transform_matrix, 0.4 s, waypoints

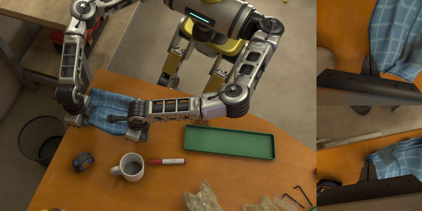R 573 -189 15, -3 8 -100, -95 -30 0, 2. L 508 -4 16, 2 -9 -100, -95 -30 0, 2. Base. Camera 798 260 1018, -39 -23 -89, -55 84 2
right matrix: 0.299 -0.954 -0.027 0.573 -0.951 -0.300 0.079 -0.189 -0.084 0.002 -0.997 0.015; gripper: 0.002
left matrix: 0.300 -0.954 0.024 0.508 -0.950 -0.301 -0.085 -0.004 0.088 0.003 -0.996 0.016; gripper: 0.002
base: 0.000 0.000 0.000

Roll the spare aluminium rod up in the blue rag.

right matrix: 0.299 -0.954 -0.027 0.544 -0.951 -0.300 0.077 -0.199 -0.081 0.002 -0.997 0.080; gripper: 0.000
left matrix: 0.301 -0.953 0.024 0.483 -0.950 -0.302 -0.084 -0.012 0.087 0.003 -0.996 0.079; gripper: 0.000
